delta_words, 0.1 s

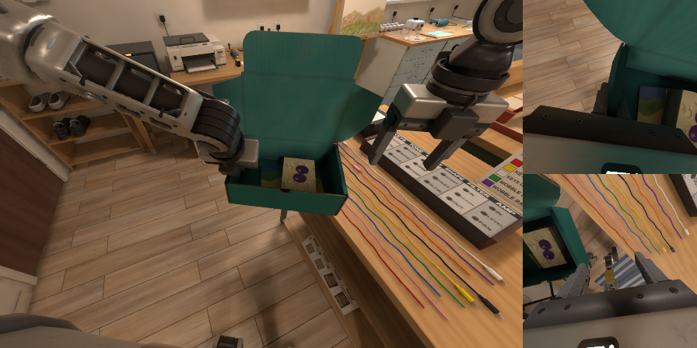R 249 237 247, 0 100 0, 99 0 -14, 85. L -57 348 342, 5 88 48, 99 1 -13, 9. Base. Head 8 48. Camera 516, 0 74 67, 100 0 0

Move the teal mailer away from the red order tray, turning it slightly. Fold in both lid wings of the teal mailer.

R left 1 tipaway 0 L up 1 tipright 1 close 9 B505500438
